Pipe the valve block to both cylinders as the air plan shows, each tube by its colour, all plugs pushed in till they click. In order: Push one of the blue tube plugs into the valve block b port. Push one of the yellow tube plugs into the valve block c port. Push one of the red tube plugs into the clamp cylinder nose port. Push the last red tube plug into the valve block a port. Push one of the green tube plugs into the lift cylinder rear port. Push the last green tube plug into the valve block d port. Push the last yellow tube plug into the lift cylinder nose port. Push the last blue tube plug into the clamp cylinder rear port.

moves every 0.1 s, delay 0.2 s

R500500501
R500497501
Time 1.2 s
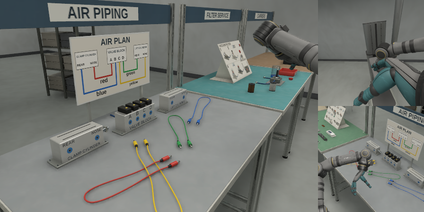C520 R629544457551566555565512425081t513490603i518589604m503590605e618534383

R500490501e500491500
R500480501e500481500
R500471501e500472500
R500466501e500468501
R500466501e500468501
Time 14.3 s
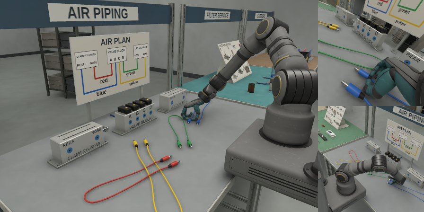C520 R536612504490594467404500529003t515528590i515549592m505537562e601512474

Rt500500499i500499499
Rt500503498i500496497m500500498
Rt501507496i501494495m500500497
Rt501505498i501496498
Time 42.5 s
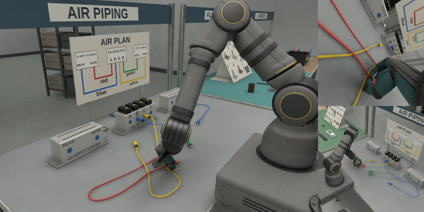C520 R509612414529595515451501587000t515529591i516545592m506536561e545501413

Rt500504498i501495498
Rm500500497
hold
Rm500500497
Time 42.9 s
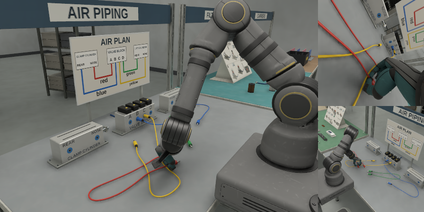C520 R509612414529595515451501587000t514529591i516545592m506536557e545501413

hold
hold
R500494500m500501499
R501488500500499500500
R500480500500496500500
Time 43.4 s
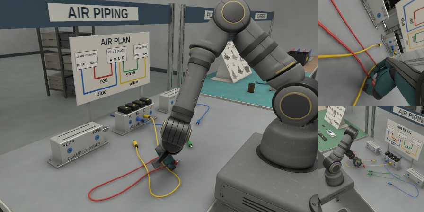C520 R509612414529595515451501587000t514529590i516545592m506536554e545501413

R500474501500491501500
R496470502500482500500
R492467503500475501500
R485468505500468500500
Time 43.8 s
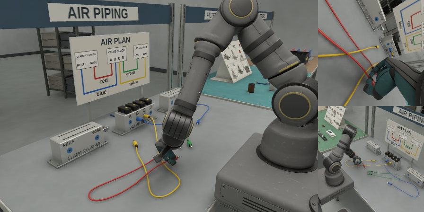C520 R509606414527595516447501585000t514529590i516545592m506537554e548498412

R479470507500465500500
R472476510499463500500t501506497i501494496
R467482512499463500500t501507497i501493496
R464488513499463501500t501508496i502492495m500500499
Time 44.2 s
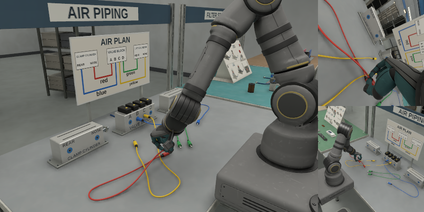C520 R504597415521595524423501564000t514529590i516545592m506537554e559490408

R463493513499463501500t501509496
R462496514499462501500t502510496i502491494e501506519
R462499514499462500500t502510496e497509524
R461500515499462500500i500490494
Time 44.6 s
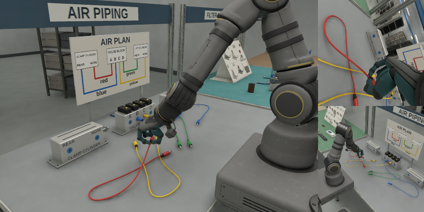C520 R493593419510595529405501531000t514530590i519544592m506537553e564487408

R461501515499462501500
R461502514499462501500
R461503514499463501500
R461504514499463500500
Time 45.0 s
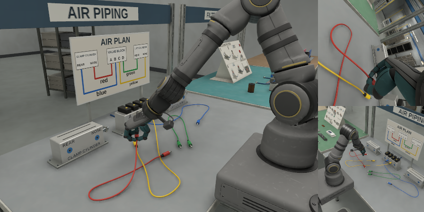C520 R481593423499595530400501492000t514530590i516545592m506537553e562490414

R461505514499462500500
R462508514499462500500
R465512514499463500500
R471517512499467500500
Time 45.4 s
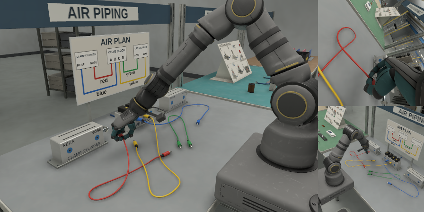C520 R469595427488596526411501455000t514530590i516545592m506537553e555495416

R477520511500472500500
R482517510500481500500
R485513510
R487507508
